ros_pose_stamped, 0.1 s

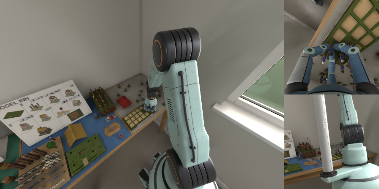R 336 -192 50, -1 -1 -100, 100 9 -2, 13, tips 0 -14 147, 13 7 146, -12 7 146. Base. Head -41 46. Camera 34 157 698, 53 -46 -72, -65 -76 0
pose: {position: {x: 0.3355, y: -0.1924, z: 0.0503}, orientation: {x: -0.673, y: -0.740, z: 0.009, w: 0.001}}
gripper: {position: 0.0130}
thumb: {thumb_x: 0.0000, thumb_y: -0.0144, thumb_z: 0.1469}
index: {index_x: 0.0126, index_y: 0.0073, index_z: 0.1462}
middle: {middle_x: -0.0124, middle_y: 0.0075, middle_z: 0.1456}
base: {forward: 0.0000, left: 0.0000, turn_left: 0.000}
head: {pan: -0.713, tilt: 0.801}

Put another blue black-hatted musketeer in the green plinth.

pose: {position: {x: 0.3354, y: -0.1923, z: 0.0504}, orientation: {x: -0.673, y: -0.740, z: 0.010, w: 0.001}}
gripper: {position: 0.0183}
thumb: {thumb_x: 0.0000, thumb_y: -0.0184, thumb_z: 0.1469}
index: {index_x: 0.0148, index_y: 0.0082, index_z: 0.1463}
middle: {middle_x: -0.0144, middle_y: 0.0085, middle_z: 0.1456}
base: {forward: -0.0002, left: 0.0001, turn_left: 0.000}
